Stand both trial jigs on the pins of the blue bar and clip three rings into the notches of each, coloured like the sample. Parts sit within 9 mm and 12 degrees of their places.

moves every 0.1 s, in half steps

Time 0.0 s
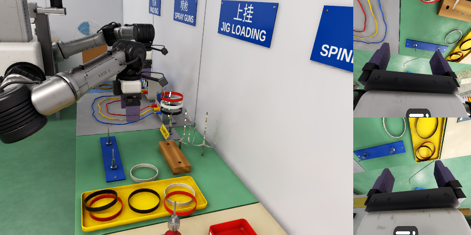C523 R468581439500600500532500405094e417558379 L467578538500600500532500405094e422544605

hold
B500500494
B500500479
B500500462
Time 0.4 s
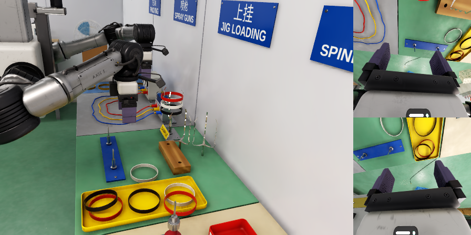C523 R465581434500600500528500404094e414558377 L468578533500600500528500404094e424544603

B500500451
B500500450
B500500460
B500500478
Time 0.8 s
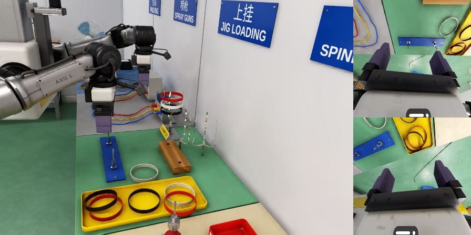C523 R453581419500600500515500401094e394558369 L469578517500600500515500401094e435544591

hold
hold
hold
hold
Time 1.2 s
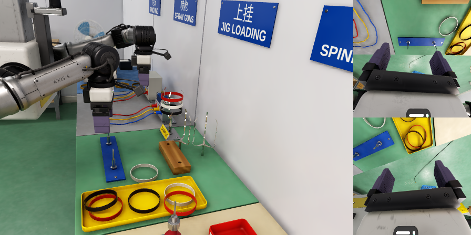C523 R453581419500600500515500401094e393558369 L469578517500600500515500401094e436544590

hold
hold
L527496488500500500460
L556496477500500500460
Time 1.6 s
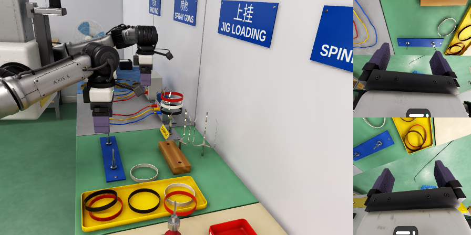C523 R453581419500600500515500401094e393558369 L473577515500600500515500401094e436544589

L571514470500498500460
L573538469
L567556471
L561564473
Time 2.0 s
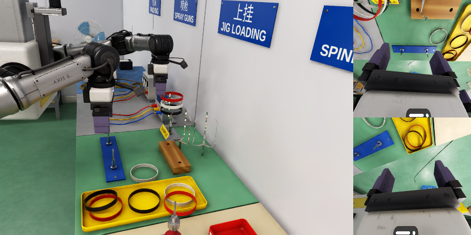C523 R453581419500600500515500401094e393558369 L486584510499600500516500401094e439550575

L558570476499498498500
L552574478500498500460
L542572481502498499460e499536452
L533562486500498497461
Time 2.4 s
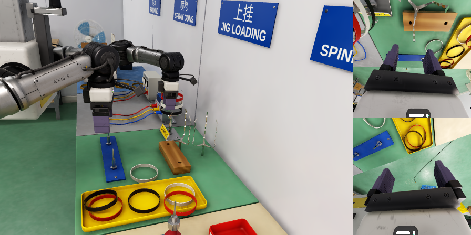C523 R453581419500600500515500401094e393558369 L497599505499600500517500401058e440559563

L519536495
L506512498
hold
hold
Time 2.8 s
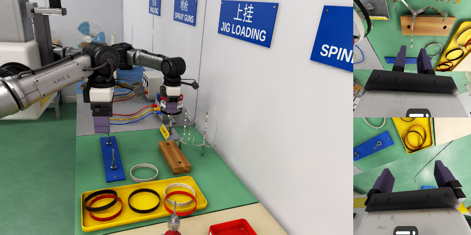C523 R453581419500600500515500401094e393558369 L499604504500600500517500401028e440561560

L500522500
L501542502
L500554500
L500554500
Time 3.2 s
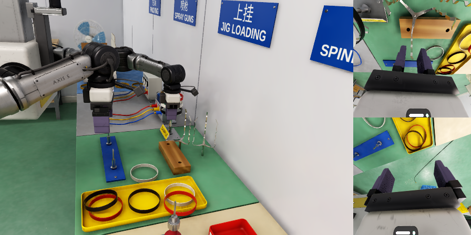C523 R453581419500600500515500401094e393558369 L499613504500600500517500402028e441565561

L500544500
L500532500500500500472
L500518500
L500508500
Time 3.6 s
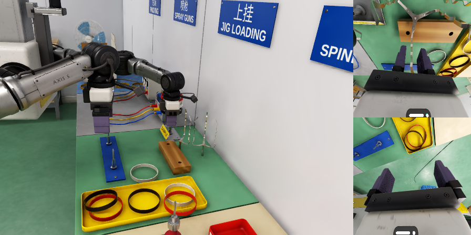C523 R453581419500600500515500401094e393558369 L499619504500600500517500402025e441570561

hold
L500500500
hold
hold
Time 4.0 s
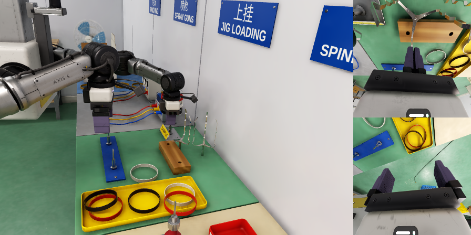C523 R453581419500600500515500401094e393558369 L500619504500600500517500402002e441570561

hold
hold
L500476500
L500452500
L502436499e498460494
